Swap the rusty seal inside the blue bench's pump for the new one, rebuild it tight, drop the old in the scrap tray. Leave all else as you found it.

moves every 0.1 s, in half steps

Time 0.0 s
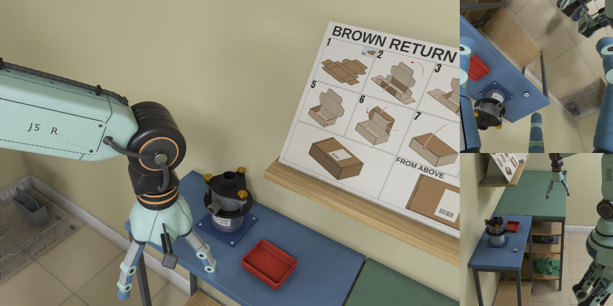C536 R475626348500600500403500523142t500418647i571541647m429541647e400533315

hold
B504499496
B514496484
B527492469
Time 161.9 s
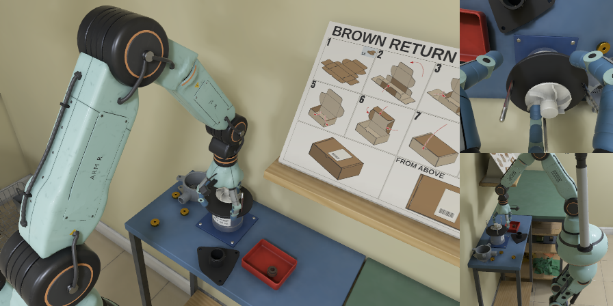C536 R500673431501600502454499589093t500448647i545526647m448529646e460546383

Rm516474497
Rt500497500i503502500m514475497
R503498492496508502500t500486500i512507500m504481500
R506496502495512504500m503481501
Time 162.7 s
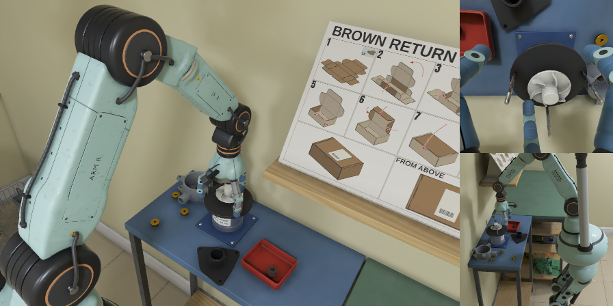C536 R501665432500600500459500591107t500434647i557533647m448514648e459546382

R482444531500494500500m493510499
R469468559499478502500m495518499
R459496584499466502500
R451514601500462500500m498510499
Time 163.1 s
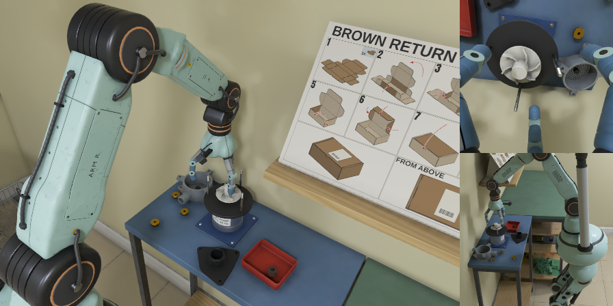C536 R494660447499600499443500582114t500434647i557533647m444530647e456546385

R448522605500462500500
R448524605502462501500
R450536602502462501500m500501500
R454554593502462501500
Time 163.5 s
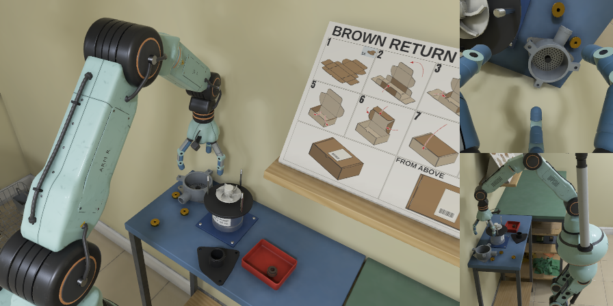C536 R483667470500600498422501562116t500434647i557533647m443533647e455556401

R466570570503472500500
R480580540
R490570517
R498548506502500501500
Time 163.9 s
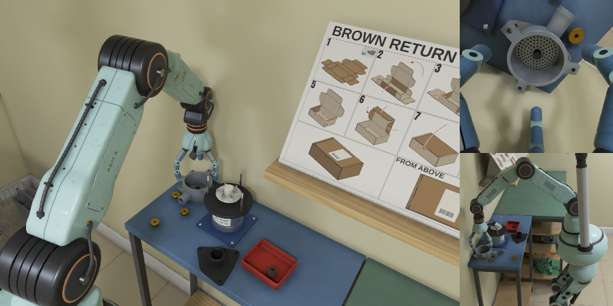C536 R479683478500600499416501555116t500434647i557533647m443533647e455567412

R502524501
R501510498
hold
hold
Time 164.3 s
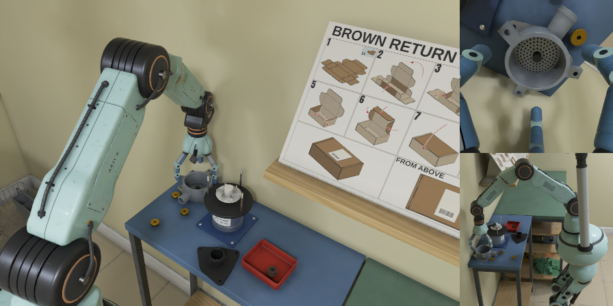C536 R479685478499600499416500555116t500434647i557533647m443533647e456568413

R500502500
R499510502
R499520502503498500500
R499536502
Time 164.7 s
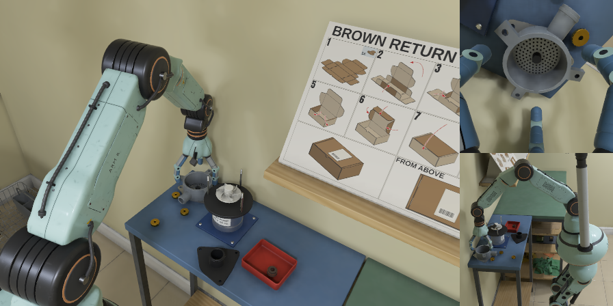C536 R478688478500600500416500554116t500434647i557533647m443533647e456569414

R497548500501498498500
R497542500
R500528500
hold
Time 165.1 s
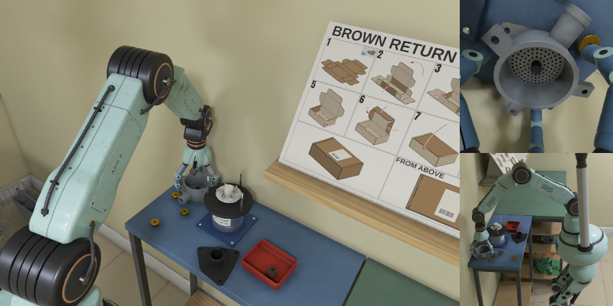C536 R478696478500600500416500554116t500434647i557533647m443533647e457573417

hold
R500500500
hold
Rt500505500i496498500m504498500
hold
Rm504498500
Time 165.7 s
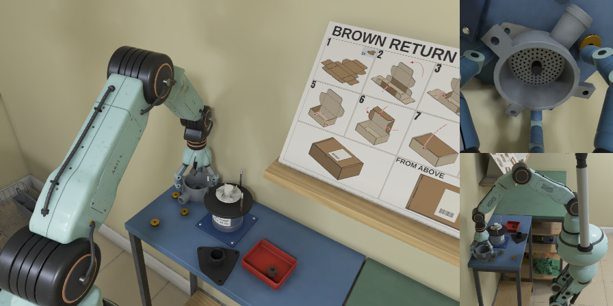C536 R478696478500600500416500554110t500438647i554532647m445532647e457574417

Rt500502500i496498500m504497500
Ri496498500m504497500
Rt500502500i496498500m504497500
Rt500503500i496497500m505498500
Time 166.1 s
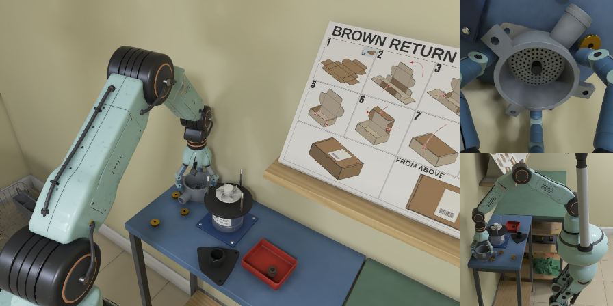C536 R478696478500600500416500554101t500440647i550529647m450528647e457573417

Rt500503500i496497500m505498500
Rt500503500i496497500m505498500
Rt500503500i501500500m501500500
Rt500504500i501501500m499500500
Rt500499500i499500500m501500500
Rt500507500i487493499m513493499
Rt500516499i476486497m524486497
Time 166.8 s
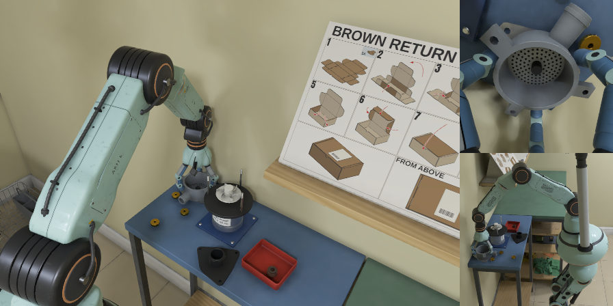C536 R478696478500600500416500554093t500444647i547527647m454527646e457574417

R500498500t500525497i469482493m531482493
R500486500
R500470500
R500442500i470484494
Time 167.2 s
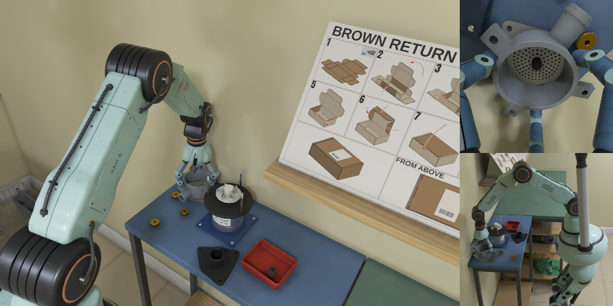C536 R478691478500600500416500554091t500445647i547526647m454526646e457572416

R498416499
R498392499
R501380496
R507376490
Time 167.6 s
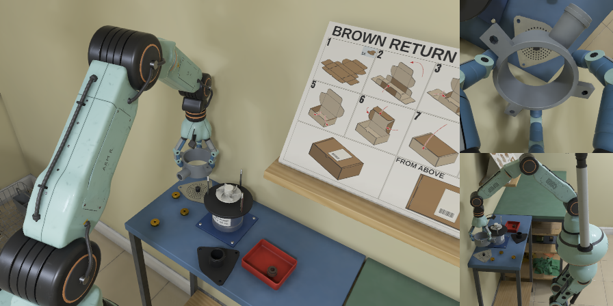C536 R478667477500600501416500554091t500445647i546526647m454526646e454561407

R515382479
R533404458
R551428433
R565460414
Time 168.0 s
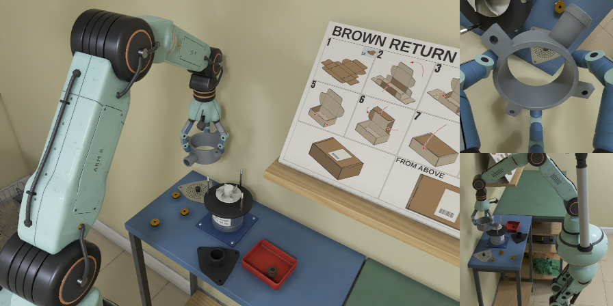C536 R487648467500600501415500553091t500445647i546526647m454526646e453551395

R571486406
R570500408
R561504420
R545516441
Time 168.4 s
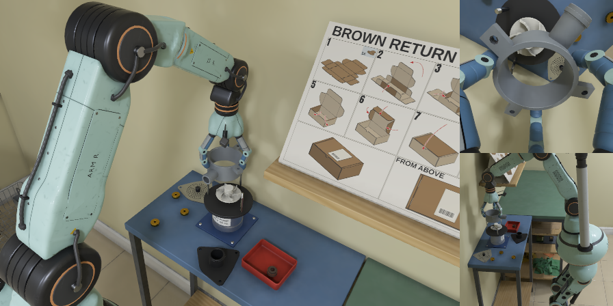C536 R501649448500600501416500554091t500445647i546526647m454526646e456545384

R529530464
R513548485
R502560497
R500548500500498500500
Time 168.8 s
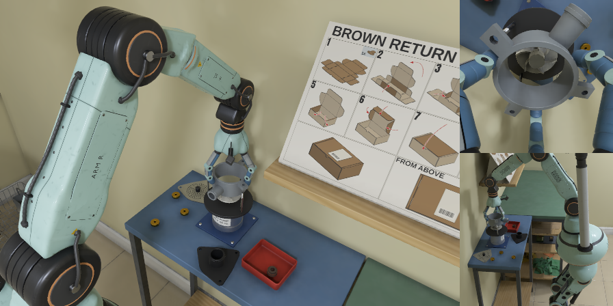C536 R503659444500600500415500553091t500445647i546526647m454526646e459547385

R500530500
R500512500500500500500
hold
hold
hold
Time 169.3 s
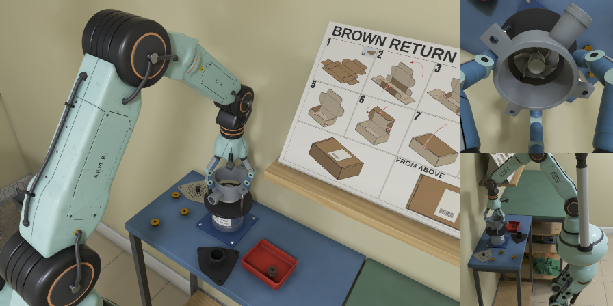C536 R504662444500600500415500553091t500445647i546526647m454526646e460549387

R499500502498500499500t500523497i471482494m530484493
R499502502
R499506502498500499500
R499508502
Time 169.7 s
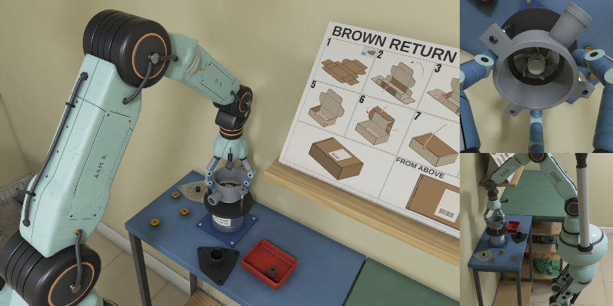C536 R503663445501600499415501553091t500445647i547526647m455526646e460549388

R500510500
R500512500
R500512500
R498510499
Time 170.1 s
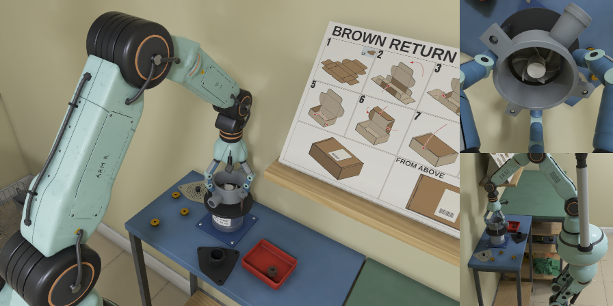C536 R503665445501600499415501553091t500445647i547526647m455526646e461550389

R498510499
R500510500
R500510500
R500510500
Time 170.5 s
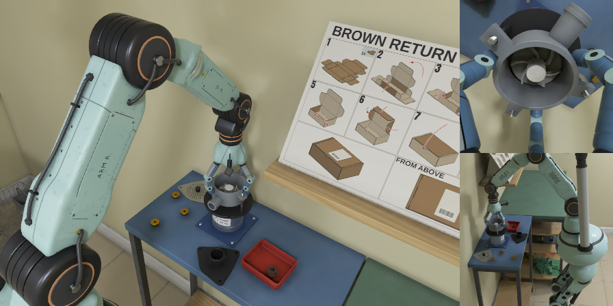C536 R503668445501600499415501553091t500445647i547526647m455526646e461551390

R500510500
R500512500
R500512500i470484494
R500510500
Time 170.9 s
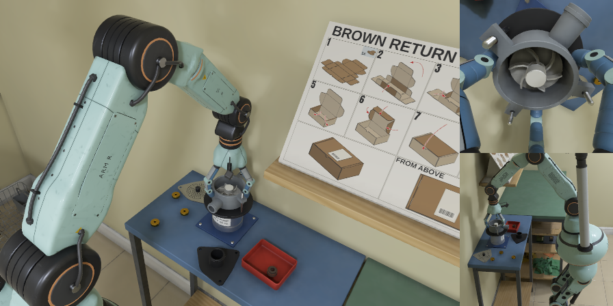C536 R503670445501600499415501553091t500445647i547526647m455526646e462552391

R500508500
R500508500
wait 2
Rt500518498i476486496m524487496
Rt500511502i484491501m515492501
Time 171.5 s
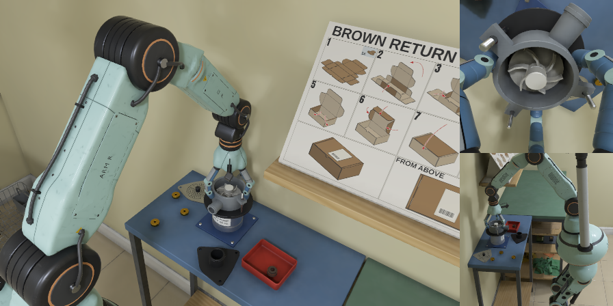C536 R503671445501600500415501553091t500445647i547526647m455526646e463552391

Rt500493504i499500504m498502505
Rt500479501i517511502m482511502
R500506500t500475498i522514499m477514499
Rm480511497
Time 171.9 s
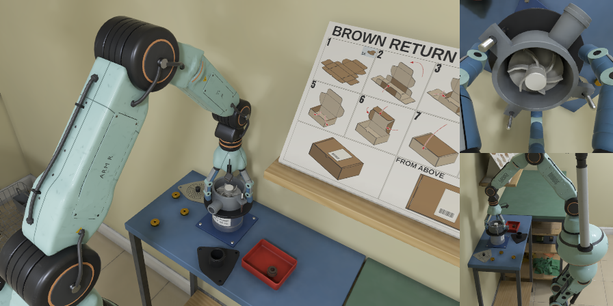C536 R503672445501600499415501553125t500427649i560535650m440535650e463552391

Rt500491498i511506497m489506497
Rt500499500
Rt500499500i502501499
Rt500499500
